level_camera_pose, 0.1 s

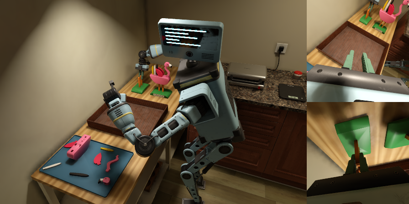R -144 903 1716, -15 94 -31, 90 0 -44, 11. L -231 718 1084, 1 64 77, 100 1 -3, 25. Base. Camera 1010, -2 56 83, 100 3 0
R464726679485594469590500456011 L442680521501564577600501497025 B500500500

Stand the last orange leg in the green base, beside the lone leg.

R464726679486594470590499456024
